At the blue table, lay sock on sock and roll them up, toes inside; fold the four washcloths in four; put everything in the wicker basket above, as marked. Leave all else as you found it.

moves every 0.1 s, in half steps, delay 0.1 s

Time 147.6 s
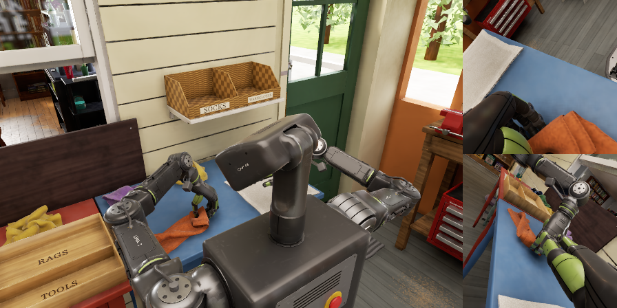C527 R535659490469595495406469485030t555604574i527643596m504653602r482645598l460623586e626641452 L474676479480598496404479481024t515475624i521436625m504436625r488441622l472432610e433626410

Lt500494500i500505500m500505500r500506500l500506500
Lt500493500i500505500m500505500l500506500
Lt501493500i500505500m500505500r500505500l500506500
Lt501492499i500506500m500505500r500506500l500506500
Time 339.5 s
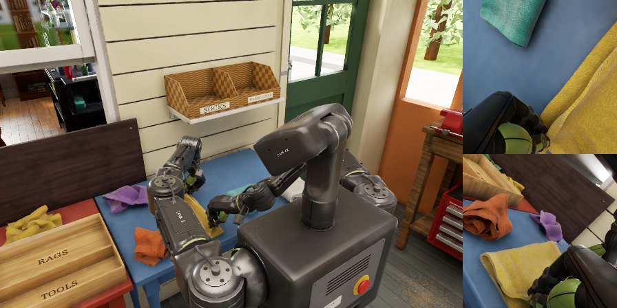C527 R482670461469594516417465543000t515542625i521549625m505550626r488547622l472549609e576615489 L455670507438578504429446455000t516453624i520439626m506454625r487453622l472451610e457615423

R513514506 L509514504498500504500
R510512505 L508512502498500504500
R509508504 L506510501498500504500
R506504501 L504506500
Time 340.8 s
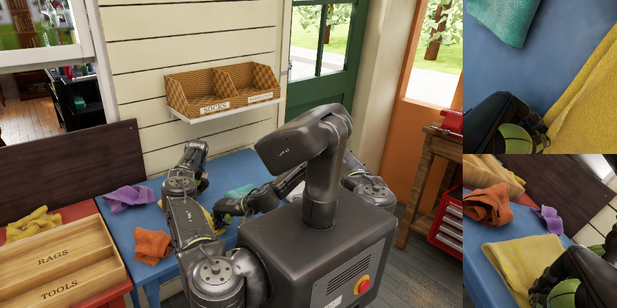C527 R486674463470594516416466543000t514543624i521550625m504551626r487550622l472552610e580617490 L457674508434575502432441456000t517453624i521439626m505457623r487450622l472449610e464618426

R505496497500504500500t502482501i500515500m500514500r501509499l501511499 L502492499t499520500i500493500m500487501r501487500l501488499
R505494497500504500500t500490500i500509500m500509500r500507500l501506499 L503492498t499512500i500495500m501492499
R504494495500504500500t500498500i500503500m500503500l501504500 L503494498t500504500i500499500r501500499
R502496496500504500500t500501500 L501494497m500497500
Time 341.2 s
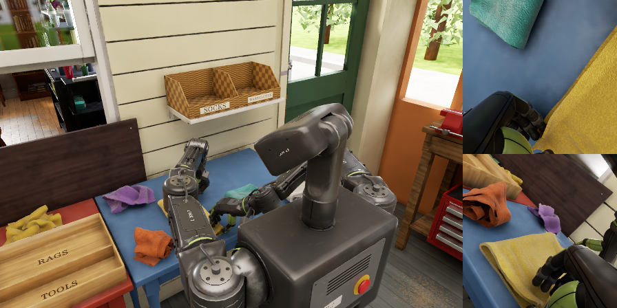C527 R487674463470594516418466545028t515525624i521568625m504568625r488565622l472568609e581618490 L458673509434575502432441456024t515473624i521432625m504436625r488432622l472431609e465617426

R501496497i500499500r500501500l500501500
hold
hold
L501498497
hold
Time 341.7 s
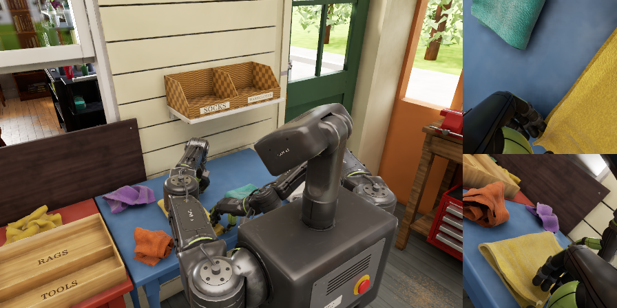C527 R487674463470594517419466547027t515526624i521567625m504568625r488568622l472570609e580618490 L458673509434575502432441456026t515474624i521433625m504433625r488432622l472430609e466617426

hold
hold
R507496493499506498500t500494500i500506500m500506500r500506500l500506500 L504494500502500499500t500506500i500494500m500494500r500494500l500494500
R516492488498510497500 L512492504503500498500
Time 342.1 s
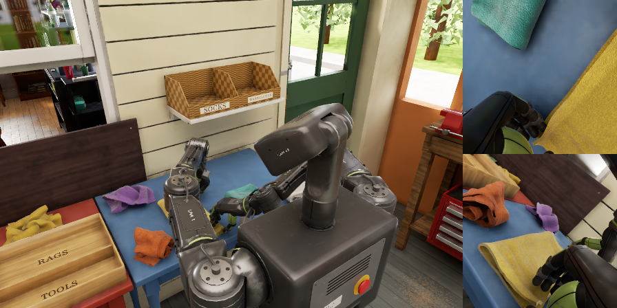C527 R488673463470594517419466547027t515526624i521567625m504568625r488568622l472570609e580618490 L458673509434575502432441456026t515474624i521433625m504433625r488432622l472430609e466617426

R523486483498516494500e483484499 L520486509504500495500
R527480483496522490500 L525482510506500491500
R523476488494520490500 L520476506511496488500
R515472498491518489500 L510472501514492484500
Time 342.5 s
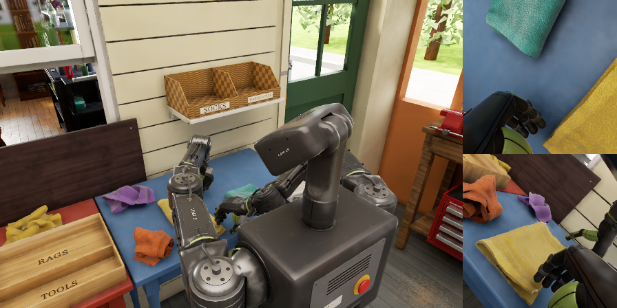C527 R493670460477596517424471559038t515520624i521573625m504574625r488573622l472576609e577615489 L463670512438578504429447454038t515479624i521427625m504427625r488426622l472425609e468616427

R510470505490514488500 L505468497514488481500
R509466506490512488500 L507466493516486480500
R509464506490512488500 L508464490516486480500e448482474
R507464503490512488500 L506464487514486481500e452482474
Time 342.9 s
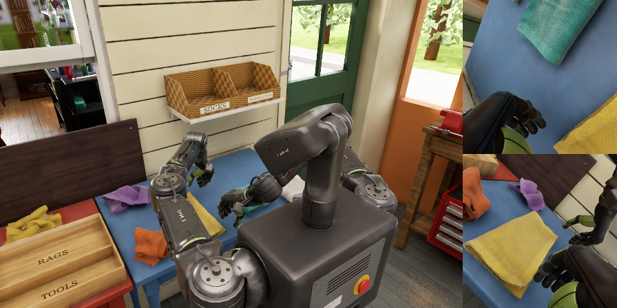C527 R496664461487599511429483569038t515520624i521573625m504574625r488574622l472576609e577610489 L465664512449585508428462442038t515480624i521427625m504427625r488426622l472424609e458614423

R504470502492508491500 L504470488511490484500
R500478500497504495500 L504478491507494488500
R502490499498502497500
L501494497502498499500
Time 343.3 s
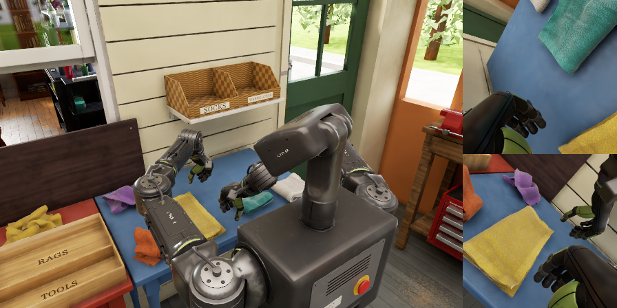C527 R497659462494600507432491573038t515520624i521573625m504574625r488574622l472576609e577605488 L466659510457589511429474435038t515480624i521427625m504427625r488426622l472424609e450612419

hold
hold
R497496502 L496496493
R494496506 L488494489503498501500
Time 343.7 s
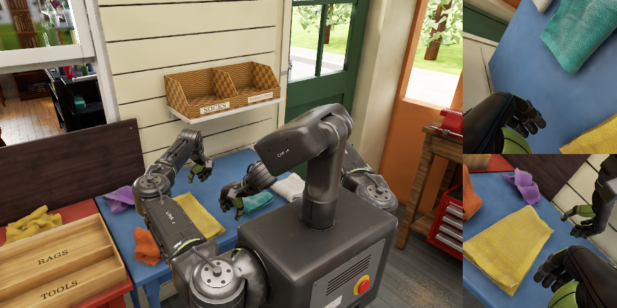C527 R497659462494600506432491573038t515520624i521573625m504574625r488574622l472576609e577604488 L466659510457589511429474434038t515480624i521427625m504427625r488426622l472424609e449611418

R490496511500502500500 L479488482504494500500
R485496517499502498500 L471484476506492498500
R479494523499502498500e493494497 L463480469509490499500
R473494529499502498500e494494499 L456478464511490498500
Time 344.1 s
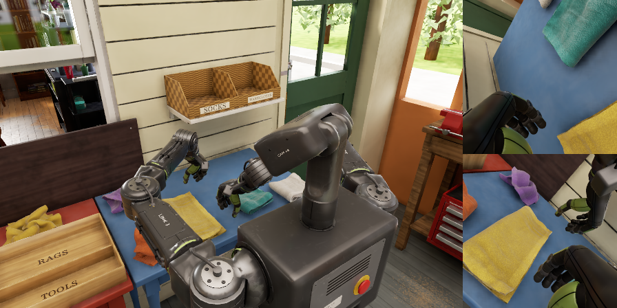C527 R494658466495600506433492574038t515520624i521573625m504574625r488574622l472576609e576604488 L460656505456589513433478429038t515480624i521427625m504427625r488426622l472424609e441610412

R468494535499504498500e490496499 L450474458512488497500
R463494538497504499500 L446474456512486497500
R459496540497504499500 L446476456512484497500
R459498543499504498500 L447478458512484497500
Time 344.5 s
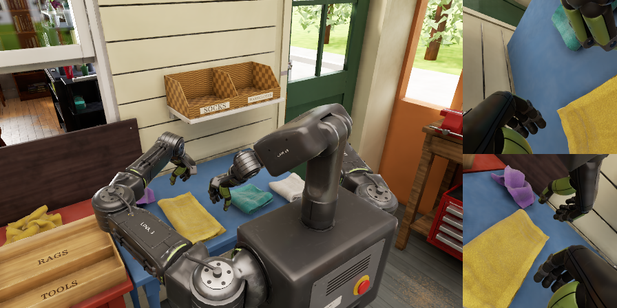C527 R487657474496600504435494576038t515520624i521573625m504574625r488574622l472576609e574604488 L450651498457589517439485422038t515480624i521427625m504427625r488426622l472424609e432609403

R457498544499504498500 L450482458512486500500
R451498543496504498500 L454484461508488502500e470490450
R446502546496506498500 L457486463506488501500e476488456
R440506548499506498500 L461488465504490502500e481498467
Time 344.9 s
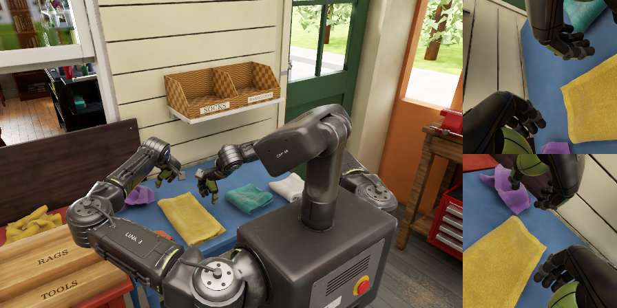C527 R476658484499600501437498578038t515520624i521573625m504574625r488574622l472576609e568605487 L439648489455587519448492415038t515480624i521427625m504427625r488426622l472424609e423608390

R434508549499506498500 L463490469504490502500e483500466
R430512547497506499500 L463490469504490502500
R431514544497506499500 L463490469505490504500
R434514542497506499500 L465490468505490504500
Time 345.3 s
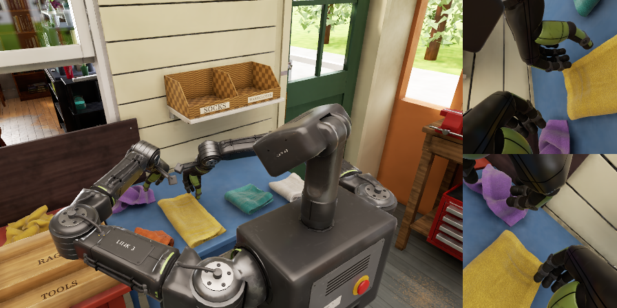C527 R462661494501600499441502581038t515520624i521573625m504574625r488574622l472576609e555608484 L430646482452586518455494411038t515480624i521427625m504427625r488426622l472424609e419608382

R439518539497506499500e428518465 L464490466504490502500
R445520537500508500500e435518461 L461490465504488502500
R456522531500506500500e442522461 L457488463505488504500
R467524526499504498500 L458488460504488502500
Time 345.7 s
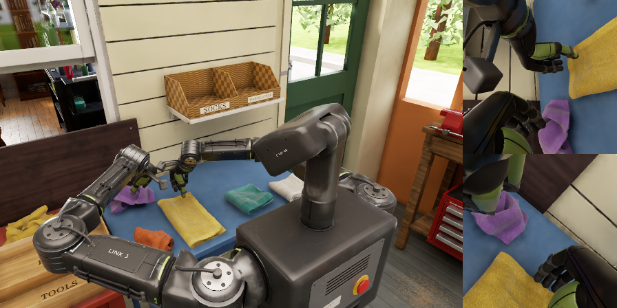C527 R448666503503600496445505583038t515520624i521573625m504574625r488574622l472576609e537613474 L420644474448584517463497407038t515480624i521427625m504427625r488426622l472424609e415608371

R477526520 L459486462504488502500
R483528514 L461488465505490504500
R489526512498500501500 L466490469502492503500
R493522507 L472492475501492502500
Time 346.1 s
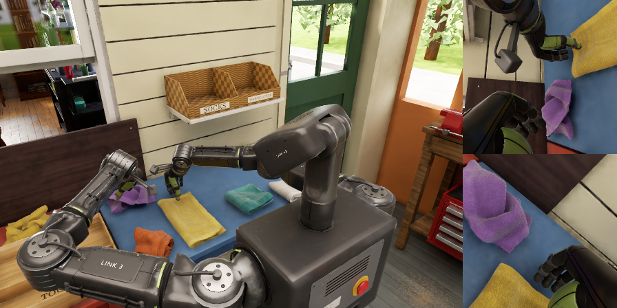C527 R443672507504600495446506584038t515520624i521573625m504574625r488574622l472576609e530617469 L411642467446582516470499405038t515480624i521427625m504427625r488426622l472424609e414609364

R498516504 L482492483503494501500
R501510502 L490494488501496502500
hold
hold
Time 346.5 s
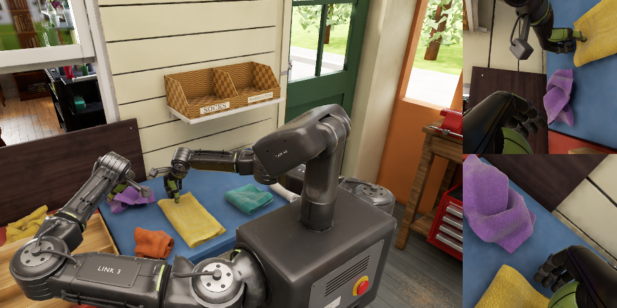C527 R442675508504600494446507584038t515520624i521573625m504574625r488574622l472576609e527620466 L407641463444582515474499403038t515480624i521427625m504427625r488426622l472424609e413609360

R503498501
L502498499
R503498498
hold
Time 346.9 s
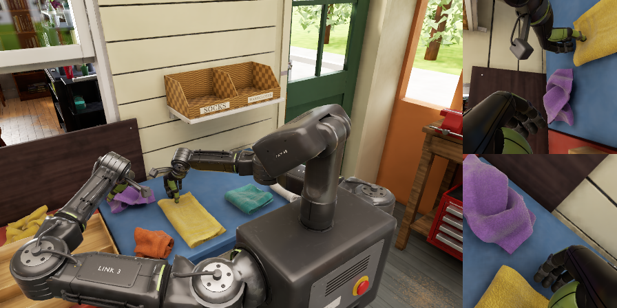C527 R442676508504600494446507584038t515520624i521573625m504574625r488574622l472576609e527620466 L407641463444582514474499403038t515480624i521427625m504427625r488426622l472424609e413609360

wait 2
R506496498 L506496501
hold
L506496501
R504498500
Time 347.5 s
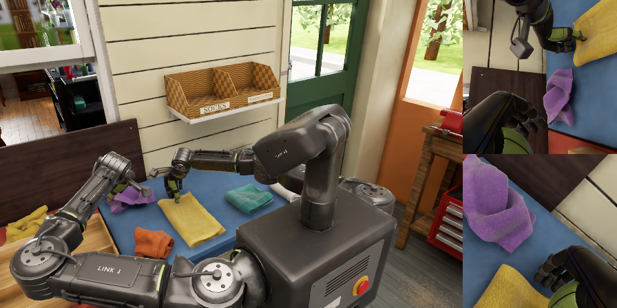C527 R442675508504600494446507584038t515520624i521573625m504574625r488574622l472576609e528620467 L407641463444582514474499403038t515480624i521427625m504427625r488426622l472424609e413609360

hold
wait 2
R503500498
R503504498
R503506498
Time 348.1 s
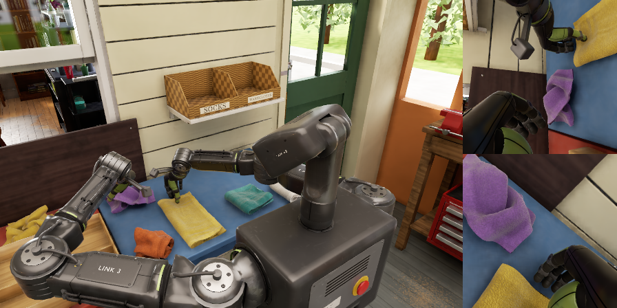C527 R443676508504600494446507584038t515520624i521573625m504574625r488574622l472576609e528620467 L407641463444582514474499403038t515480624i521427625m504427625r488426622l472424609e413609360

R504504500
R504504500
hold
R503500498
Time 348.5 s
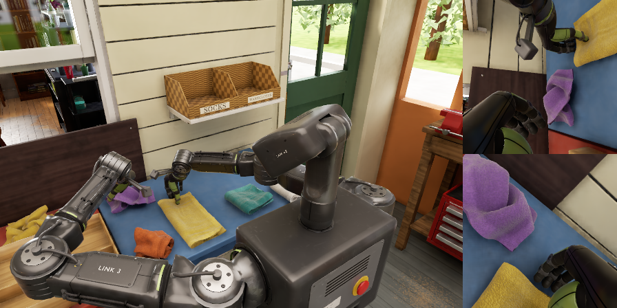C527 R443677508504600494446507584038t515520624i521573625m504574625r488574622l472576609e528621467 L407641463444582514474499403038t515480624i521427625m504427625r488426622l472424609e413609360

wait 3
R503502498
hold
R503502498
hold
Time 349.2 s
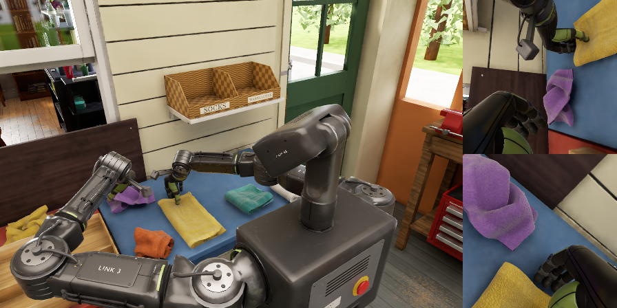C527 R443678508504600494446507584038t515521624i521573625m504574625r488574622l472576609e528621466 L407641463444582514474499403038t515480624i521427625m504427625r488426622l472424609e413609360

R503504501
hold
Rt499500500
hold
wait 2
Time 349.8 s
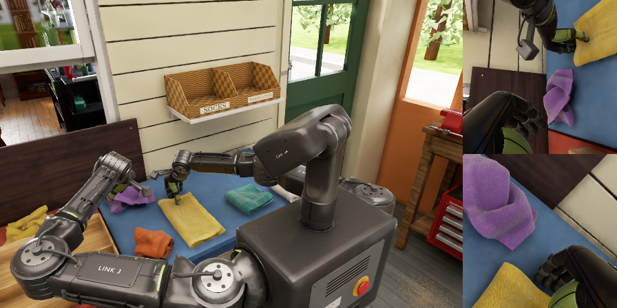C527 R443678508504600494446507584038t515520624i521573625m504574625r488574622l472576609e527622466 L407641463444582514474499403038t515480624i521427625m504427625r488426622l472424609e413609360

Rt500505500i500495500m500495500r500495500l500495500
hold
Ri500495500m500495500r500494500l500495500
Rt500505500i500495500m500495500r500494500l500495500
Rt500506500i500495500m500495500r500494500l500495500
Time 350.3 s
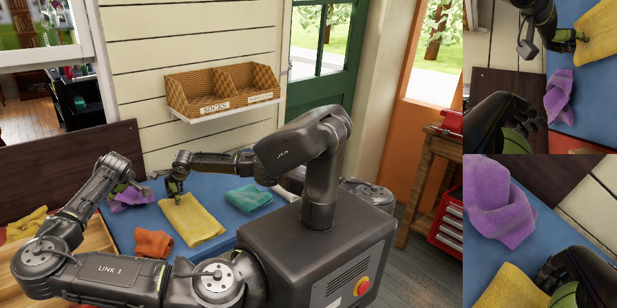C527 R443678508504600494446507584031t515521625i521567625m504567625r488566622l472569609e527622466 L408641463444582514474499403038t515480624i521427625m504427625r488426622l472424609e413609360

Rt500503500i500495500m500495500r500494500l500494500
R503504501t500501500i500495500m500495500r500494500l500494500
Ri500495500m500495500r500494500l500494500
Ri500495500m500494500r500494500l501494500
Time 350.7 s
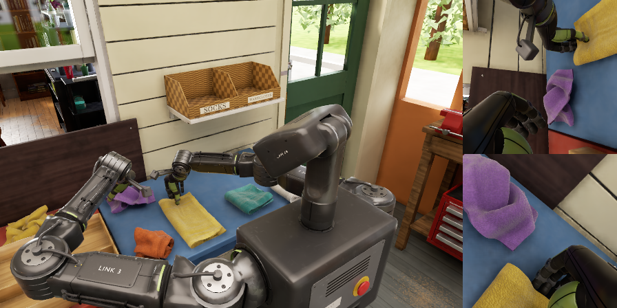C527 R443678508504600494446507584025t515521625i521561626m504561626r488559622l472561609e527622466 L407641463444582514474499403038t515480624i521427625m504427625r488426622l472424609e413609360

Ri500494500m500494500r500494500l501494500
Ri500494500m500494500r500494500l500494500
Ri500494500m500494500r500494499l500494500
Ri500493499m500494499r500494499l500494500
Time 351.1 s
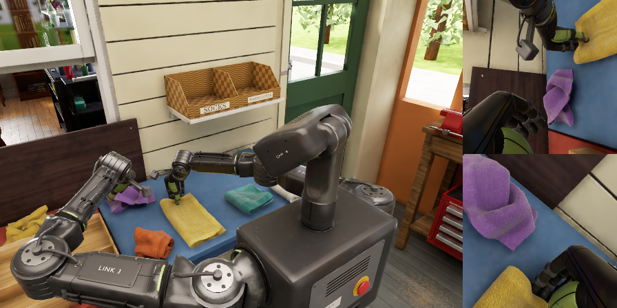C527 R443678508504600494446507584018t515521625i521555626m504555626r487552622l472555610e527622466 L408641463444582514474499403038t515480624i521427625m504427625r488426622l472424609e413609360

Ri500493498m500494499l500495500
Rt500510499i500496499m500498499
Rt501523495i499492497m500496498
Rt503535489i498486494m501493496
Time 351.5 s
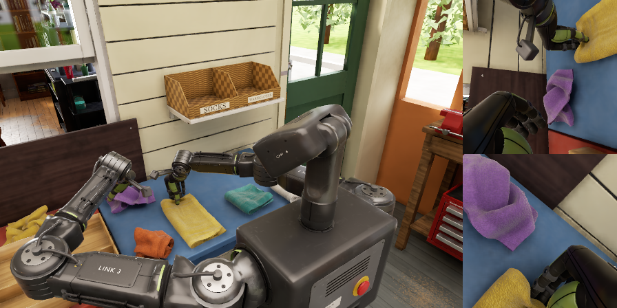C527 R443678508504600494446507584011t515523625i521549625m504549625r487547621l472549610e527622466 L408641463444582514474499403038t515480624i521427625m504427625r488426622l472424609e413609360

Rt504535487i498484493m501491496
Rm501491496
Rt503531487i496485492m501489495
hold
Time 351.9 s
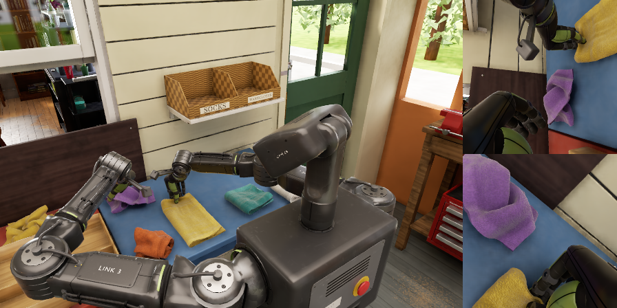C527 R443678508504600494446507584000t515532624i521546624m504548625r487547621l472549610e527622466 L407641463444582514474499403038t515480624i521427625m504427625r488426622l472424609e413609360

Rt504531487
Rt504531487
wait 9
R506494498503500501500
R508482495507500503500
